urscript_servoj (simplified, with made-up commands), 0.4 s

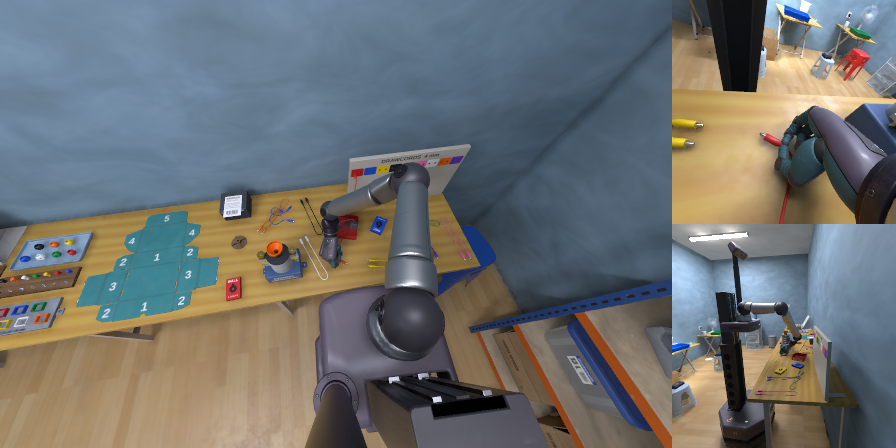R joints 16 91 43 83 -42 67 -107, 363 98 -5, -15 -29 -95, -89 45 0, 0, tips 18 39 105, 19 51 107, 7 43 65, -9 41 58, -21 41 52. Torso joints 793. Base. Camera 10 147 903, 51 -5 -86, -10 -99 0
servoj([0.2770, 1.5854, 0.7421, 1.4453, -0.7370, 1.1741, -1.8692])
rq_move(255)
set_thumb([0.018, 0.039, 0.105])
set_index([0.019, 0.051, 0.107])
set_middle([0.007, 0.043, 0.065])
set_ring([-0.009, 0.041, 0.058])
set_little([-0.021, 0.041, 0.052])
set_torso([0.793])
set_base([0.000, 0.000, 0.0000])

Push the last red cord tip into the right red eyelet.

servoj([0.2945, 1.5415, 0.7552, 1.4883, -0.7222, 1.1767, -1.8492])
set_thumb([0.022, 0.067, 0.083])
set_index([0.025, 0.027, 0.084])
set_middle([0.007, 0.044, 0.063])
set_ring([-0.010, 0.042, 0.057])
set_little([-0.021, 0.042, 0.051])
set_base([0.000, 0.000, 0.0003])
